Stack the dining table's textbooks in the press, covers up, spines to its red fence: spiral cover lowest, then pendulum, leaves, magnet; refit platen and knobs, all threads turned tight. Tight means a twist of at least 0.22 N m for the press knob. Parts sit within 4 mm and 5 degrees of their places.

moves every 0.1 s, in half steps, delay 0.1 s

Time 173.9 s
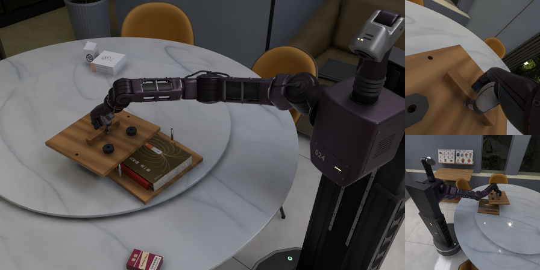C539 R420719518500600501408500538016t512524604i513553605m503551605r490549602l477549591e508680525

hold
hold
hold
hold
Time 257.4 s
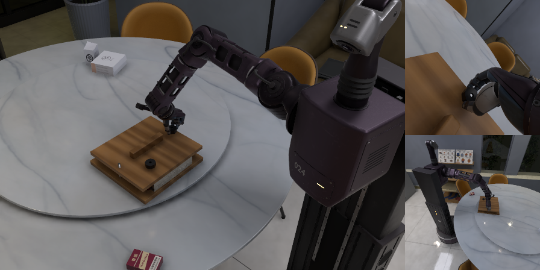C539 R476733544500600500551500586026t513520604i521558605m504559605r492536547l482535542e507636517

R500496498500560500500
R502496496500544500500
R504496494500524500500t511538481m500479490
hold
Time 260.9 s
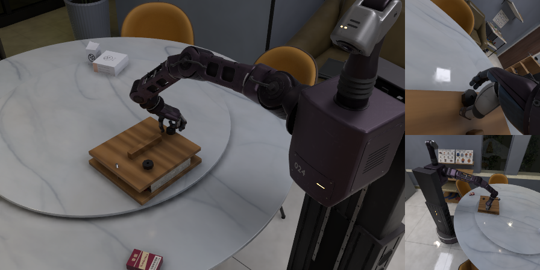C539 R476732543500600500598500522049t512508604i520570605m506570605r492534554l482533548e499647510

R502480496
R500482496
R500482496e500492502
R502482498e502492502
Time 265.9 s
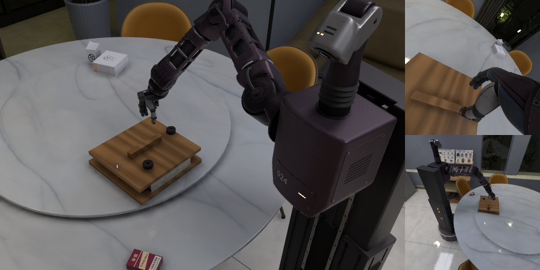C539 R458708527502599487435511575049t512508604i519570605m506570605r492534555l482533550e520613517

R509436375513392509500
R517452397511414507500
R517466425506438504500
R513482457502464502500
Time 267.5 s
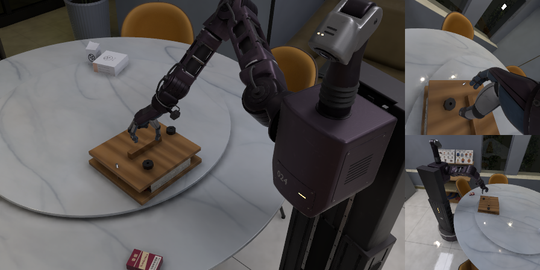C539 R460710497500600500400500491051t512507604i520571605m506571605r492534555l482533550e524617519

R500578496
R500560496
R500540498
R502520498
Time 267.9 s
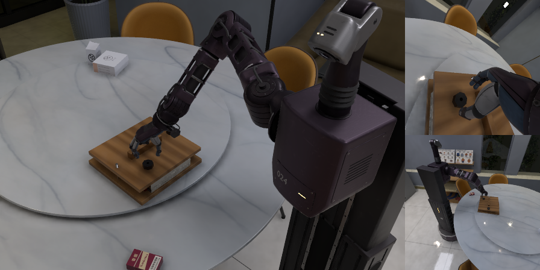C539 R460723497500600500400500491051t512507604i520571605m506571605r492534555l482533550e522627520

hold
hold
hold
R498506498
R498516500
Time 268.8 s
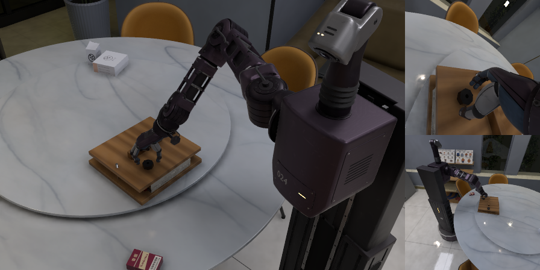C539 R460730497500600500400500491051t512507604i520571605m506571605r492534555l482533550e520634520

hold
hold
hold
R500500498t500506500i500493500m500494500
Rt500512500i500487500m500488500
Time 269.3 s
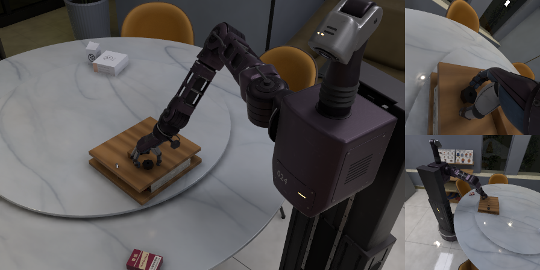C539 R460732497500600500400500491051t512507604i520571605m506571605r492534555l482533550e519636520

Rt500512500m500488500
Rt500511500i500490500m500490500
Rt500498500i500501500
Rt501507498i500497499m499497498
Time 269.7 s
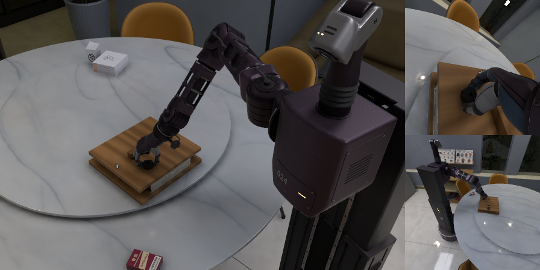C539 R460733497500600500400500491030t512517605i520560605m506559606r492534555l482533550e519636520

Rt502524493i499490497m499491496r500500498l500500498
Rt504536486i498483495m499486493l501500498
R500496498t502528490i498486496m500488495r500500497
R500488498t503528490i498484496m500486495l501500498
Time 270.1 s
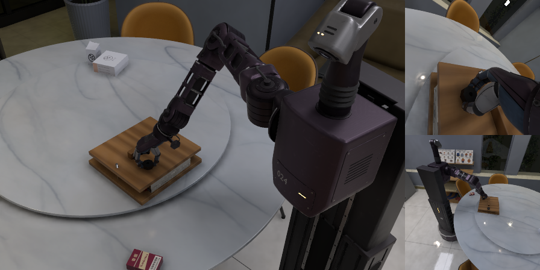C539 R460733497500600500400500491026t513520604i520559605m505557605r492534554l482533549e519636520

R500476498r500500498
R496462498t503529489i498483495r500500498l500500498
R486452497i498483495m499485494r500500498l500500498
R468458496t503531488r500500498
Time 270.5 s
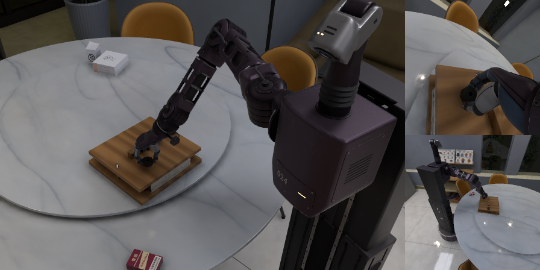C539 R459728498500600500400500491026t513520604i520559605m505557605r492534551l483533547e520632520

R450472500i498482494r500500498l500501498
R434484501t503532487m500485493r500500498
R428492499
R428494497t503533486i497482494m500484493r500501499l500501499
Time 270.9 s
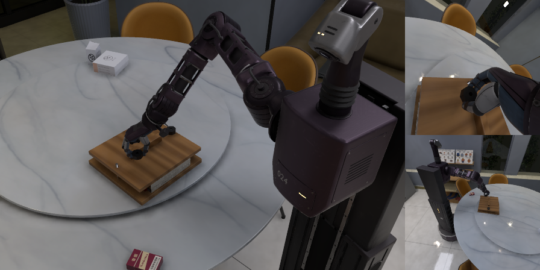C539 R448722498500600500400500491026t513520604i520559605m505557605r492534549l482534544e510627517

R432494497
R450494498t503535485i497481494l500501499
R466496498r499501499
R484496499
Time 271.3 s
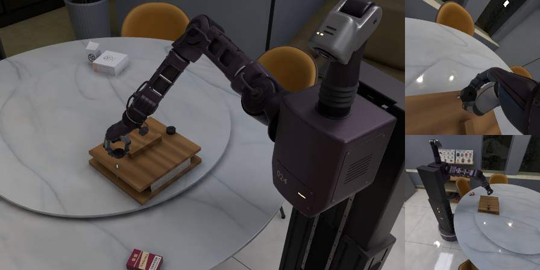C539 R436721498501600500400501491026t513520604i519559605m505557605r492535548l482535543e503628513

hold
R500498498
Rt504534486r500501500
hold
hold
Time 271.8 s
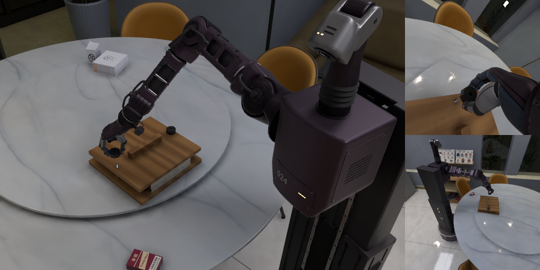C539 R434721498500600500400500491026t512520604i519559605m505557605r491536547l482535543e502628513

hold
R502500500
Rt503533486m499485494
R502500498
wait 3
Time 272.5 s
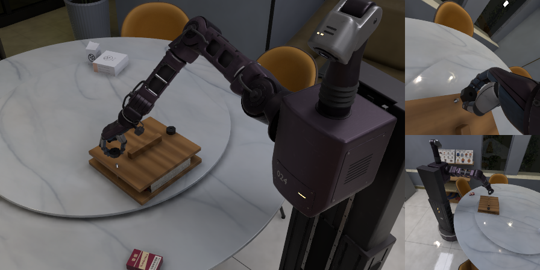C539 R434721498500600500400500491026t512520604i519559605m504557605r491536547l482535543e502628513

R502506498
R502514498
R502524496
R502530496
R502530498
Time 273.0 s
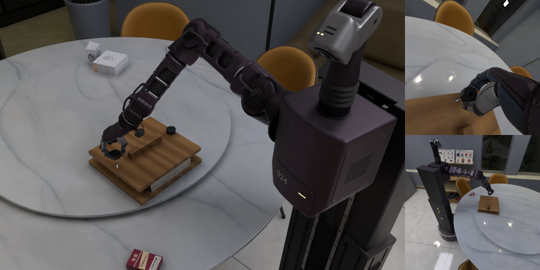C539 R434724498500600500400500491026t512520604i519559605m504557605r491536547l482535543e501631512

R502524498
R502516498
R502510498
R502506496
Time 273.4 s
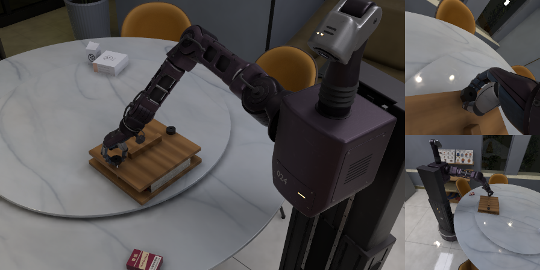C539 R434729498500600500400500491026t512520604i519559605m504557605r491536547l482535543e499635512

R502504498
hold
hold
hold
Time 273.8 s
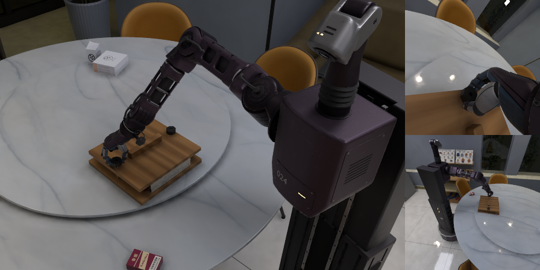C539 R434730498500600500400500491026t512520604i519559605m504557605r491536547l482535543e499635512

R500500498
R500504498
R502508498
R502510498
R500508498
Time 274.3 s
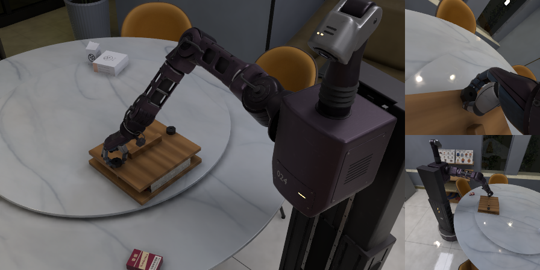C539 R434731498500600500400500491026t512520604i519559605m504557605r491536547l482535543e499636511

R502504498t503532487
R502504498
hold
hold
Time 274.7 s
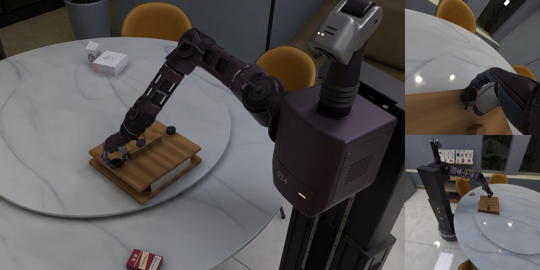C539 R434732498500600500400500491026t512520604i519559605m504557605r491536547l482535543e498636511

R502504498500518500500
R502504498500542500500
R502504498500572500500
R502504498500596498500
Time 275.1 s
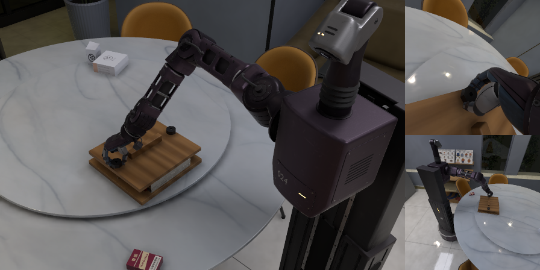C539 R434732498499600500401499511026t511520604i519559605m504557605r491536547l482535543e498637511

R502504498500610498500
R502504498502614498500
R502504498502616498500
R502504498502616500500
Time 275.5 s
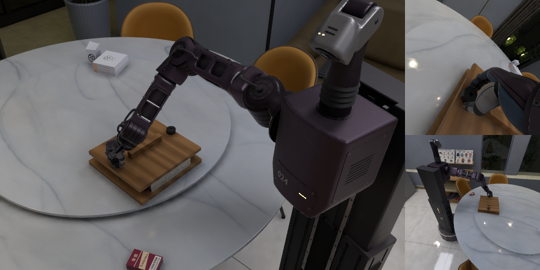C539 R435732497500600500437500577026t511520604i519559605m504557605r491536547l482535543e493641507

R502504498502614500500t504531488i498482494
R502504498500612498500e448530442
R504506498500606498500e452518439
R504506498500596498500e449502433
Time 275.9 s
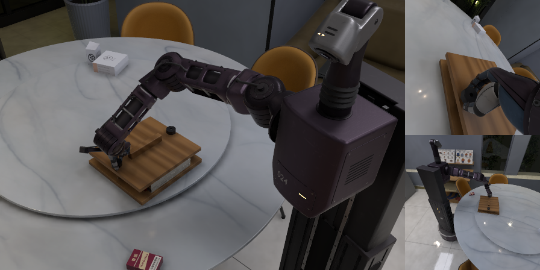C539 R435732497500600500512500599026t509519604i519558605m504557605r491536547l482535543e483647497

R504504498500582498500e451500435
R500502498500566500500t506532488m500486495e464502446
R500502498500544500500
R500504498500520500500
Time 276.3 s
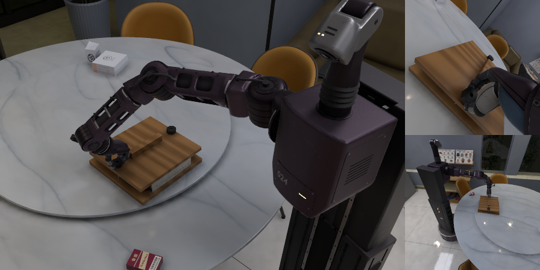C539 R435732497500600500561500579026t509519604i519558605m504557605r491536547l482535543e474647485

R500504498
hold
hold
Rt506525492i499487496m500489495
R502504498500496500500t502509499i500496499m500496499
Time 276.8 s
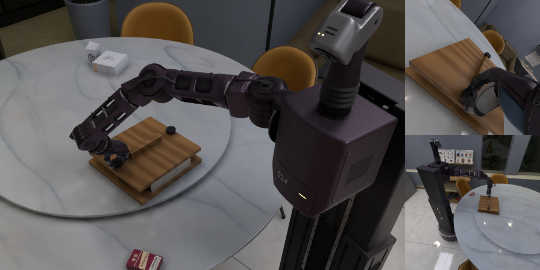C539 R435732497500600500564500576026t509519604i519558605m504557605r491536547l482535543e473648483

R502504498500482500500t500499500i500501500m500501500e500492504
R502502500500460500500t499497500i499503500m500503500
R502502500500428500500t499496499i499505500m500505500
R502500500500404500500t501491499i500511500m500511500r500500501l501498502
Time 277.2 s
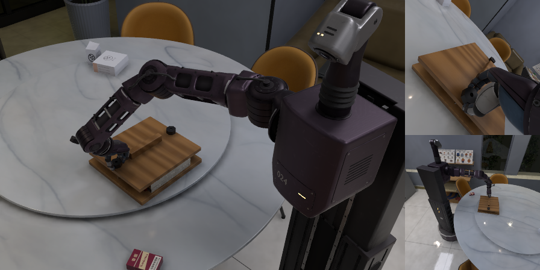C539 R435732497500600500548500588031t510516604i519560605m504559605r491536547l482535543e474646485

R504500498500390500500t502493500i501506500m501509500r500498505l500499502
R504498498500386500500t502497501m501505500r500499504l500499505
R502498498498388500500t502501501l500499504
R502498500500386500500m500499500r500500502l500500502
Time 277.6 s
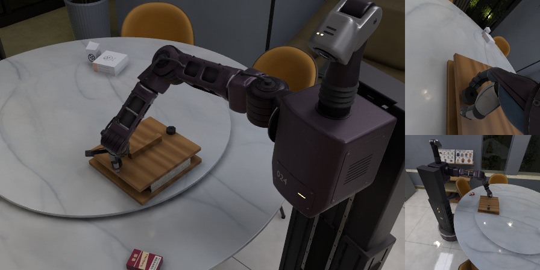C539 R435733497500600501472499596046t511509604i520568605m505568605r491535551l482534547e482642497

R502498500500386500500l500500501
R502496500500386500500r500500502l500500501
R500496500498384500500l501499502
R502498500498392500500r500500502l501500501
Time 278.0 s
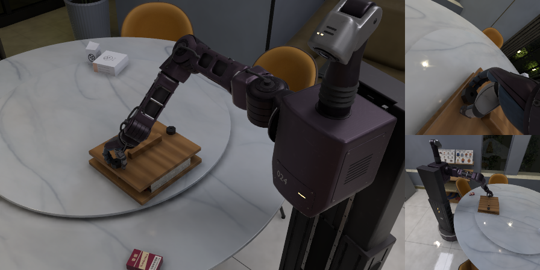C539 R434732497500600501411500546044t512511605i520568605m505568605r491535553l482533549e495640509

R502498500500416500500l501500501
R500496500500444502500
R500498500498460502500r500499501
R500498500500464500500
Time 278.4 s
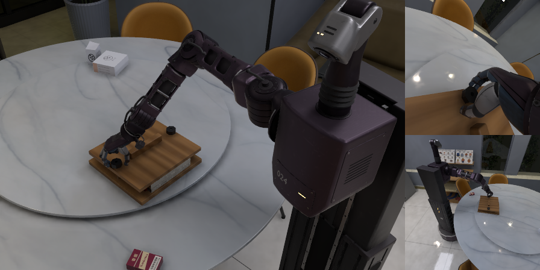C539 R435732497500600501400500493044t512511605i520568605m505568605r491534555l482533550e500638512

R500498500500464500500
R498498498500464500500
R500498496500460500500
R502500496500458498500
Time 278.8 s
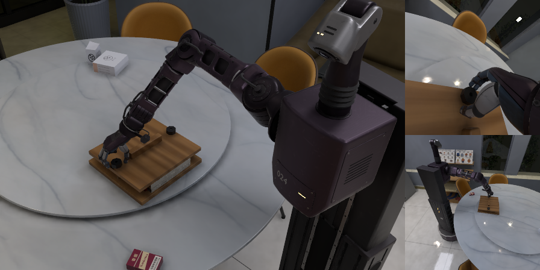C539 R434732497499600500407499463044t512511605i520568605m505568605r492534556l482533550e497636510

R504500500500472498500
R502500500
R502500498500498500500
hold
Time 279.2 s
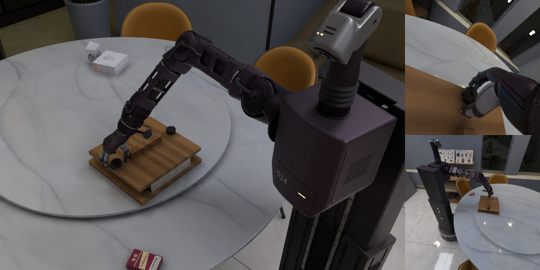C539 R435732497500600500413500451044t512511605i520568605m505568605r492534556l482533550e496637510

hold
Rt500511500i500489500m500489500
Rt500512500i500488500m500488500
Rt500511500i500489500m500489500
Rt501506498i499498499m500498498r500500499
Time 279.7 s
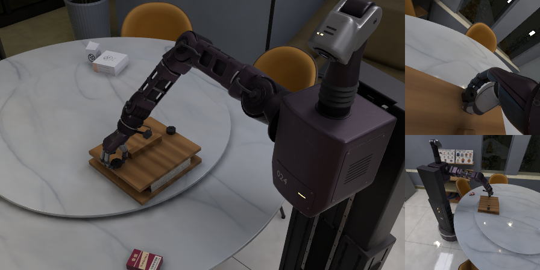C539 R434732497500600500413500451030t512518605i520560606m505560606r492534556l482533550e496637510

R502500500500502500500t502522492i498492497m500492495r500500498l500500498
R502500500500504500500t504536484i498485494m500485492r500500497
R500498498500520500500t504536484i498482494m499483493
R498496498500534500500t504537483i498479494m499480493r500500498l501500498
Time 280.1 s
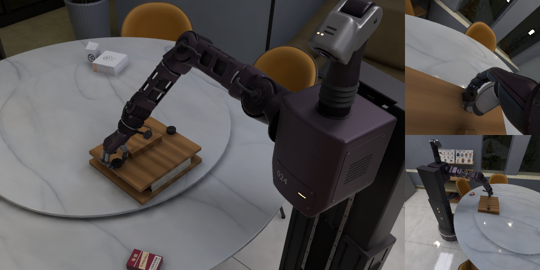C539 R435732497500600500411500454027t513520604i520560605m506560604r492534553l482533548e496637510

R498496498500540500500r500500498
R500498500502540500500m500480492r500500498l501500498
R502498500502538500500r500500498l500500498
R504498500500538502500
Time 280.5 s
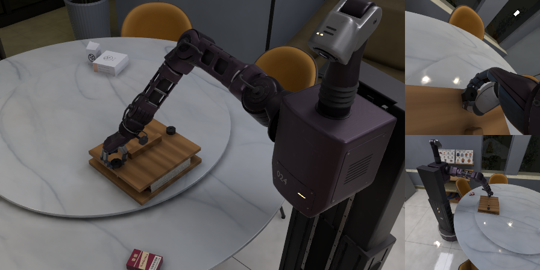C539 R434732497501600500402501480027t512520604i522558605m506559605r492533551l483533546e498636511

R504498500500538502500i496482494m498481492r500500498l500500498
R504498500500542500500
R502498500500566500500t505536483r500501498l500501499
R502498500500594500500
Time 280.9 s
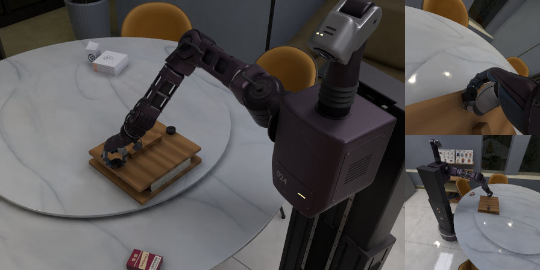C539 R434732497500600500401500511027t512520604i521559605m506559605r492533549l482533544e499637511

R500498500500610500500
R500500500500614500500
R500498500502614500500e445524456
R502498500502612498500e438518446
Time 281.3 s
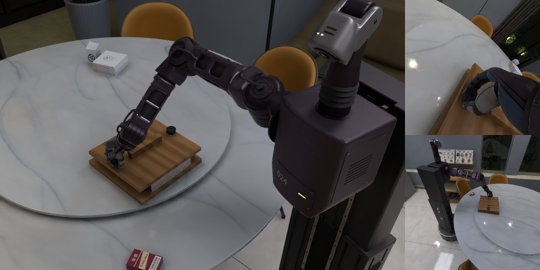C539 R434732497499600499437500578027t513520604i521559605m506559605r492534548l482534544e493641507

R500498500502612498500
R500498500502612500500
R502498500502612500500e449522435
R502500500500608500500
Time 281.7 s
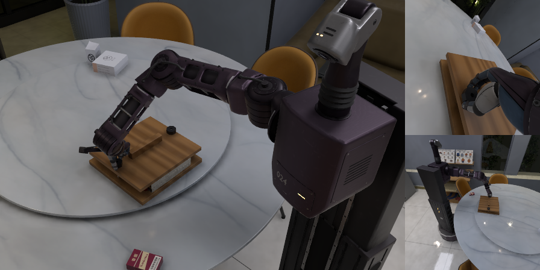C539 R435732497500600500513500599027t512520604i521558605m506559605r492534548l482534544e481644495

R502500500500586500500e464514442
R502498500500560500500e470506452
R500498500500530500500
R500498498500510500500
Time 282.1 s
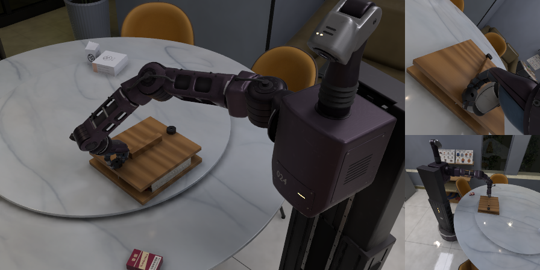C539 R435732497500600500563500577026t512520604i521558605m506559605r492534548l482534544e473647484

hold
Rt506536484m499482492r500501499l500501499
hold
Rt503519495i498491498m499490497
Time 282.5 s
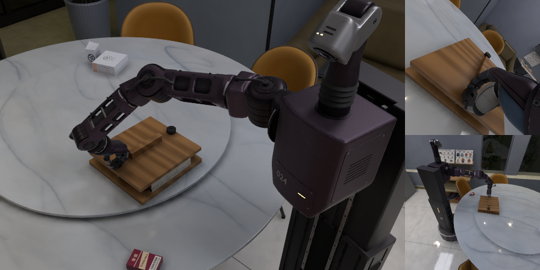C539 R434732497501600500565499576026t512520604i521558605m505559605r492535548l482535543e473648483

Rt499500500i500499500m501500500r500499501l500499501
R502498498500490502500t499498500i500502500m500502500
R502498498500472502500t499497500i500504500m501504500
R502498500500444500500t500490500i500509500m500509500r500500502l500500501
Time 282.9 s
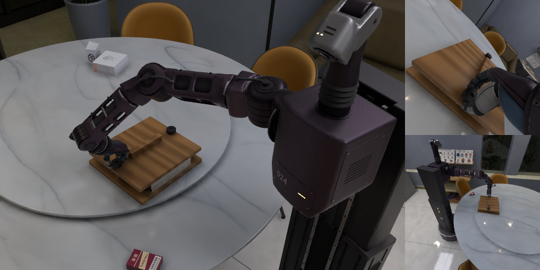C539 R434732497500600500561500579031t512518604i521561605m505562605r492534548l482534544e473647483

R502498500500414498500r500500503l500500503
R504500500500394500500t501495500i499504500m500503500r500499503
R504500498500388500500r500500505l501498503
R504500498500388500500t500502500l501499503e563496568
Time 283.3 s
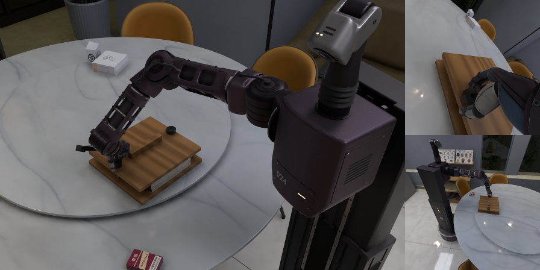C539 R434732497500600500503500600047t512509605i520568606m506569605r492533551l482534546e478643492

R502498498500386500500
R502496502500386502500t500501500
R502498500498384500500l500500501
R502500500498386500500r500500501l500500501
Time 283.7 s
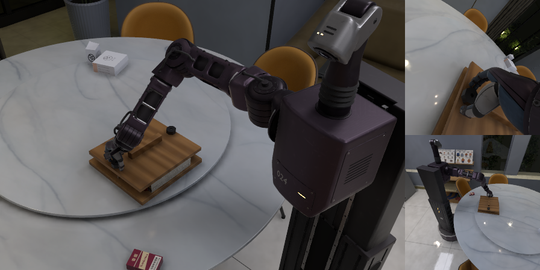C539 R434732497500600500422500563045t512511605i520568606m506568605r492534555l482533549e493640507

R502500500500386500500
R502498500500404500500
R502496502500438502500
R500498502498462502500
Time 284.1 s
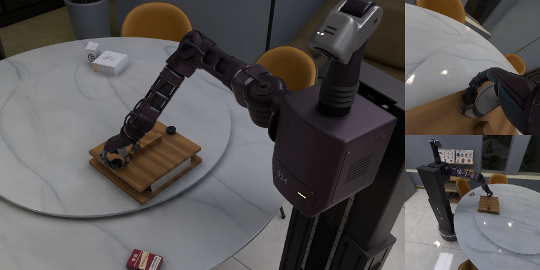C539 R435732497500600501400500502045t512511605i520568606m506568605r492534556l482533550e500638512

R500500500498472500500
R500498500500474500500
R500498500500474500500
R500498498500474500500
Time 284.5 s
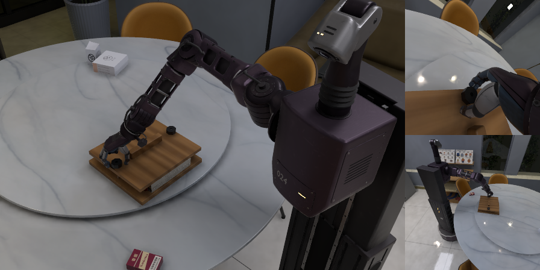C539 R435732497500600500401500484045t512511605i520568606m506568605r492534556l482533550e500637512

R500498498500474500500
R500498498500468500500
R500500498500462500500
R502500498500464498500e487506491
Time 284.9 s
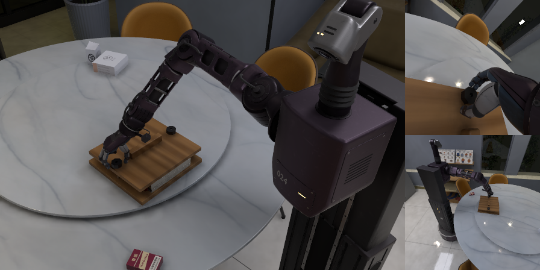C539 R435732497500600500409500460045t512511605i520568606m506568605r492534556l482533550e497637510

hold
R502498498500494500500
hold
hold
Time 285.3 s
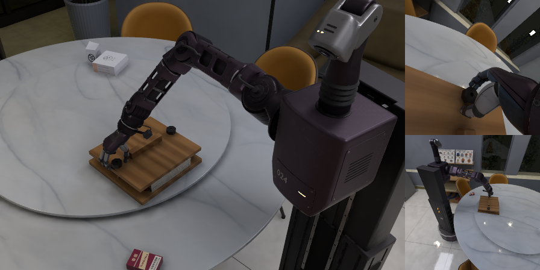C539 R435732497500600500413500451045t512511605i520568606m506568605r492534556l482533550e496637510

Rt500505500i500495500m500495500
Rt500512500i500488500m500488500
Rt500512500i500488500m500488500
Rt500504499i500497499m499497499
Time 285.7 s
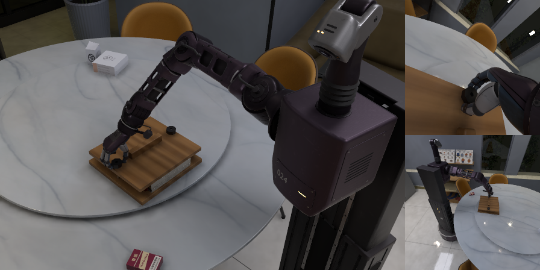C539 R435732497500600500413500451031t512517605i520561606m506561606r492534556l482533550e497637510

R500500498502502500500t502516496i499493498m499493497r500500498l500500499
R502500498502504500500t503529489i498487496m499487494l500500498
R500498498500518500500t504535486i498483495m499484493r500500497l501500498
R498498498498536500500t505534486m500484493l501500498
